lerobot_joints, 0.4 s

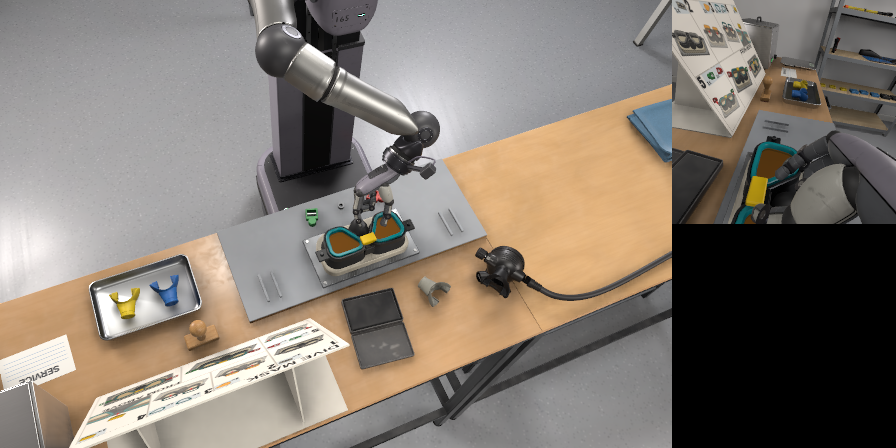R joints 107 17 59 86 72 97 4, 585 -113 119, 59 -11 -80, -25 -97 -5, 18, tips 13 18 104, 13 60 105, 5 37 58, -8 35 51. Torso joints 825. Base. Camera 1108 -427 1163, -45 20 -87, 32 94 5
{"j1.pos": 107.5, "j2.pos": 17.3, "j3.pos": 58.6, "j4.pos": 86.3, "j5.pos": 71.9, "j6.pos": 96.7, "j7.pos": 4.2, "grip.pos": 22, "thumb_x.pos": 13.0, "thumb_y.pos": 18.3, "thumb_z.pos": 104.3, "index_x.pos": 12.6, "index_y.pos": 60.0, "index_z.pos": 105.2, "middle_x.pos": 5.1, "middle_y.pos": 37.0, "middle_z.pos": 57.6, "ring_x.pos": -8.1, "ring_y.pos": 34.9, "ring_z.pos": 50.9, "t1.pos": 825.3, "forward.pos": 0.0, "left.pos": 0.0, "turn_left.pos": 0.0}

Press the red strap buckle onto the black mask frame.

{"j1.pos": 107.4, "j2.pos": 7.8, "j3.pos": 59.0, "j4.pos": 69.6, "j5.pos": 101.9, "j6.pos": 103.7, "j7.pos": 25.8, "grip.pos": 22, "thumb_x.pos": 12.9, "thumb_y.pos": 18.4, "thumb_z.pos": 104.3, "index_x.pos": 12.6, "index_y.pos": 60.0, "index_z.pos": 105.1, "middle_x.pos": 5.2, "middle_y.pos": 36.6, "middle_z.pos": 62.4, "ring_x.pos": -8.1, "ring_y.pos": 33.8, "ring_z.pos": 54.7, "t1.pos": 825.0, "forward.pos": 0.1, "left.pos": 0.0, "turn_left.pos": 0.0}
